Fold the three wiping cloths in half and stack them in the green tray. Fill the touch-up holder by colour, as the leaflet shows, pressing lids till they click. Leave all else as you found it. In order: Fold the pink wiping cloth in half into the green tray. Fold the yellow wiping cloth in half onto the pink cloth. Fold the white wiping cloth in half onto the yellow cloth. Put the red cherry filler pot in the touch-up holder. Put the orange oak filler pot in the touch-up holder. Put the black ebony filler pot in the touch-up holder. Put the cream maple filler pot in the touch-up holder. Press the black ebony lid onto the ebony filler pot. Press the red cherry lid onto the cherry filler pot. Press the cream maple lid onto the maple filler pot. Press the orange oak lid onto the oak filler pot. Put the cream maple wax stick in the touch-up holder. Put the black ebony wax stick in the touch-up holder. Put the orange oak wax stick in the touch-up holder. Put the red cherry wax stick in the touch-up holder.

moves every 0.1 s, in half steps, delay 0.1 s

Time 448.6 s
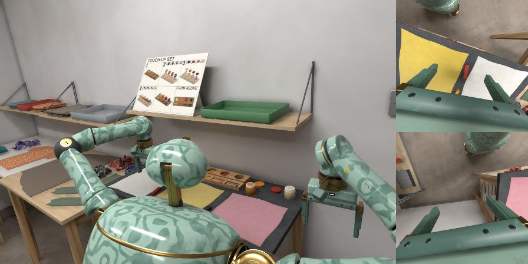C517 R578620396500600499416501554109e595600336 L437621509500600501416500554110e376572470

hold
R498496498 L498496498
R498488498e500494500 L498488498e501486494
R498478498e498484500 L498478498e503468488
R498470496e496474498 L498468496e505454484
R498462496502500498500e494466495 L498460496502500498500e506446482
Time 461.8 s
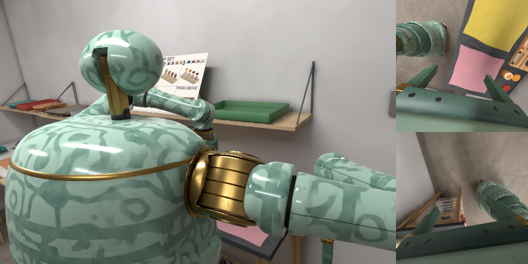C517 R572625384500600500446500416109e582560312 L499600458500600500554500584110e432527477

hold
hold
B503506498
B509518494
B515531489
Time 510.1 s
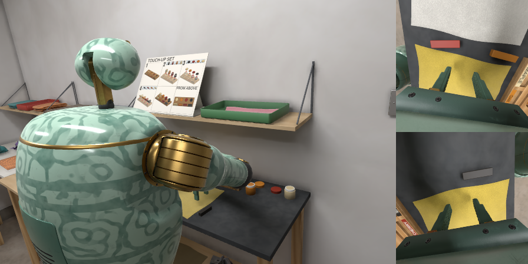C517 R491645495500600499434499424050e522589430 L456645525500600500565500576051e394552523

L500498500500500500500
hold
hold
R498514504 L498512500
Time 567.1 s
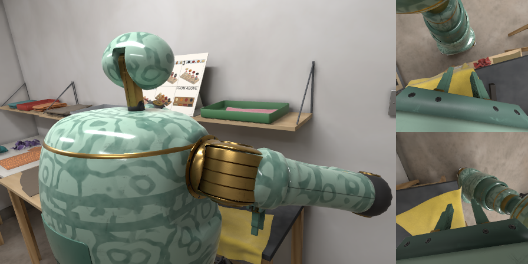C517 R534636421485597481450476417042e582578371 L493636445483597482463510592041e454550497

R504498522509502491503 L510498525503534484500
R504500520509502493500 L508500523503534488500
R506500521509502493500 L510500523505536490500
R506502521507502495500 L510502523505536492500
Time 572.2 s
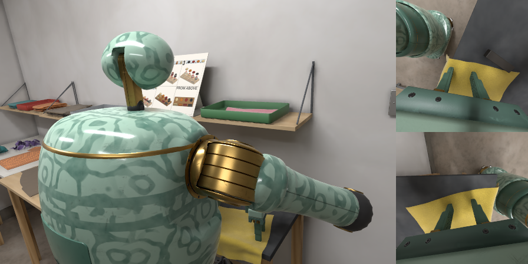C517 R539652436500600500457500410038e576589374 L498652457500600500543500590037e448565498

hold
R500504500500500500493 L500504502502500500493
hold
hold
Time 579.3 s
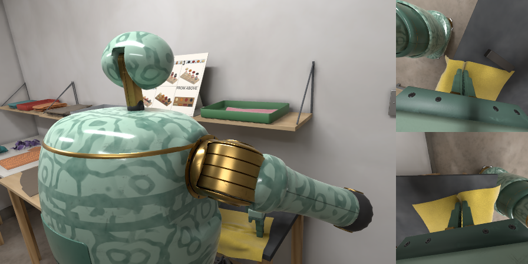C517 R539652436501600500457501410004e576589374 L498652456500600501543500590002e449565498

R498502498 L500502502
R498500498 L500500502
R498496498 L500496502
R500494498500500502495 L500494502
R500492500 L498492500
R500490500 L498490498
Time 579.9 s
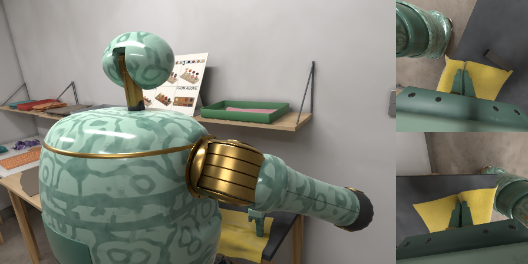C517 R539651436500600500457500410002e576589374 L498651457500600501543499590002e449564498

R498482500 L500484500
R500478500 L500478500
R500476500 L500476500
R500478500 L500478498
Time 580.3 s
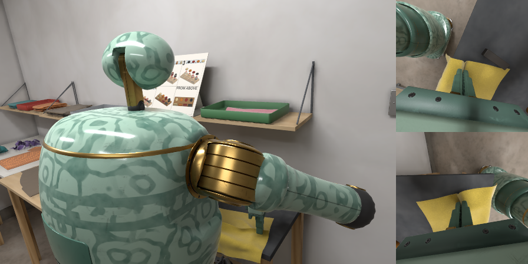C517 R539648436500600500457500410002e577587374 L498648457500600501543499590002e449562499

R498486500 L500486498
R500494500
hold
hold
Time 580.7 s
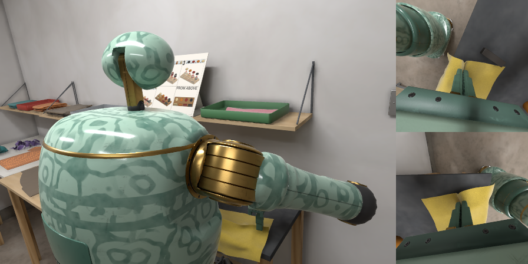C517 R539645436500600500457500410002e578585374 L498645457500600501543499590002e449560499

hold
hold
hold
hold
R500488500500502498500 L500488500
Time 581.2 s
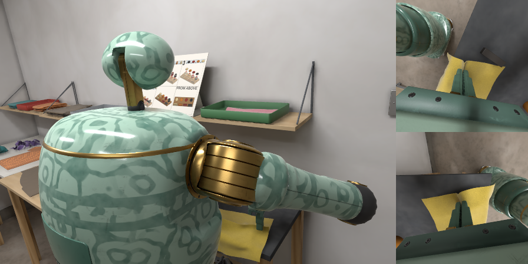C517 R539645436500600500457500410002e578585374 L498645457500600501543499590002e449560499

R500474502502502498500 L500474502
R502458504504502498500 L502458504502502498500
R503448506504502498500 L503448506504502496500
R503442508504502498500 L505442508504502496500
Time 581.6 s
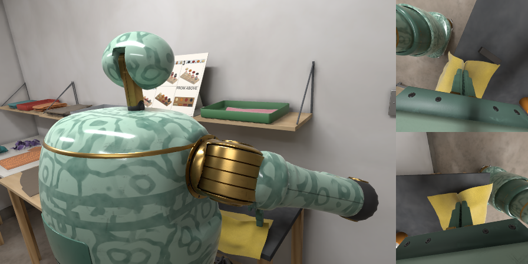C517 R540640437501600502456502410002e579582375 L498640457500600501544499590002e448556499

R503444510506504497500 L507444511504504496500
R505444512511506493500 L511446517510506495500
R507446515517506489500 L512448523517506491500
R506446519521508488500 L512448527521508488500
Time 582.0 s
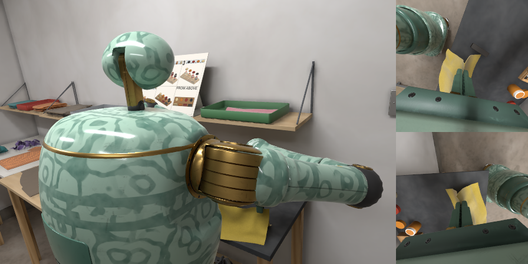C517 R541630438503600506454506411002e581575376 L500630459503600505546494589002e447547500

R504448518521510488500 L511448531521510488500
R504450520519510488500 L513450535521508488500
R504452520519508488500 L513452535521508488500
R504452522521508488500 L513452535521508488500
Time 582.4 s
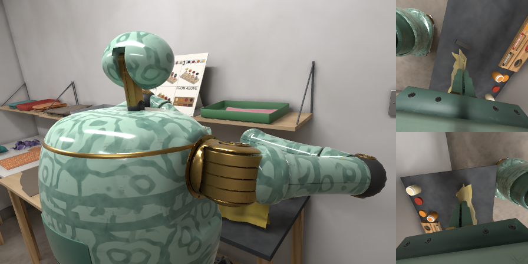C517 R542618443514597521450525417002e583570377 L503618466513597520550476583002e445538500

R502454522521508486500e499486516 L511454533521508488500
R502454522519508486500 L509456533521508486500
R500456522519508486500 L507458533521508486500
R500456524519508486500 L507456535519508486500
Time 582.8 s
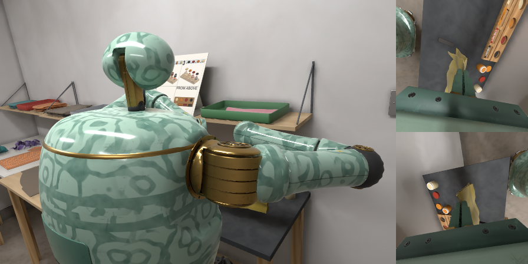C517 R543608447524591534448542425002e583566380 L505608474524591534552459575002e441532500

R498460524519506486500 L505460533519508486500
R496470518515506487500 L504470524515506489500
R497480512511504491500 L503480516511504493500
R499490506 L501490508
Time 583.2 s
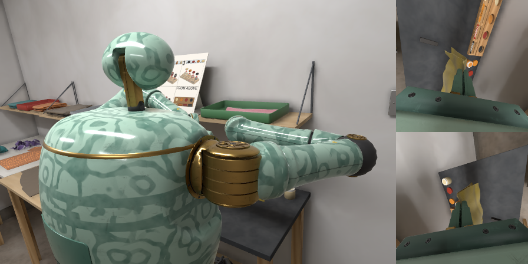C517 R543600452535583544449556434002e582561385 L506600480534583544551445566002e436529501

L500496502502500498500
hold
hold
hold
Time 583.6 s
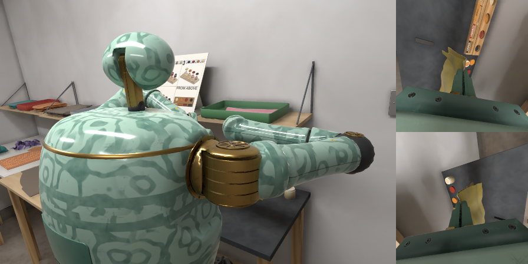C517 R543599453536581545450558436002e581560386 L506599481536582545550442564002e436528501

hold
hold
hold
hold
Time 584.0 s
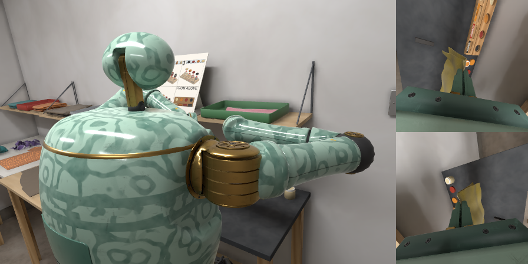C517 R543599453536581545450558436002e581560386 L506599481536582545550442564002e436528501

hold
hold
hold
hold
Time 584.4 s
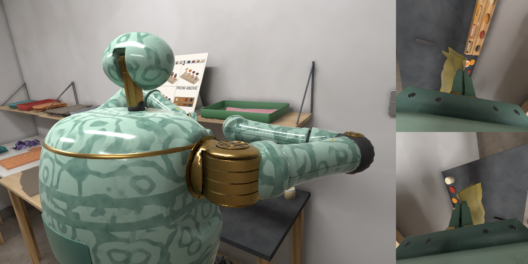C517 R543599453536581545450558436002e581560386 L506599481536582545550442564002e436528501

hold
R498496500502500500500 L500496500
R498488504504500498500 L498488504504500498500
R497476510507500495500 L497476510507500495500
R495460516509500491500 L495460516511500491500
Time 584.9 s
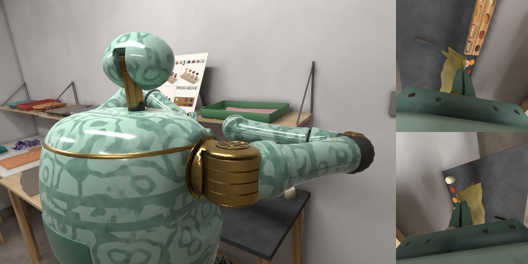C517 R542598453537581546450559437002e581560386 L506598482536581546550441564002e435528501

R490448519513500489500 L492448519513500489500
R490442519515500489500 L492442521515500489500
R492442517515500489500 L494442520515500489500
R494440518515500489500e490468517 L496440518515500489500
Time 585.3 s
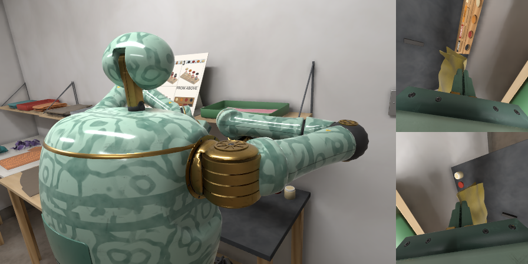C517 R541588457542574553455567442002e580553390 L505588486542574553546433558002e430523500

R494438518513500489500e490470517 L494440518513500489500
R495440514511500491500e487460515 L495442514511500491500
R493442511509500493500e489458511 L493442511509500493500
R493440509507500495500e489458509 L495440510507500495500
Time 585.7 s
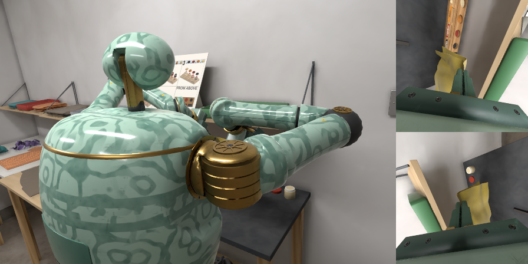C517 R540576461547565559460576448002e578546393 L504576489547566559540425552002e424518499

R493440509507500495500 L495440510506498497500
R495440510507500495500 L495440510506498497500
R495442508507500495500 L495442510507500495500
R495440508506500497500 L495440510507500495500
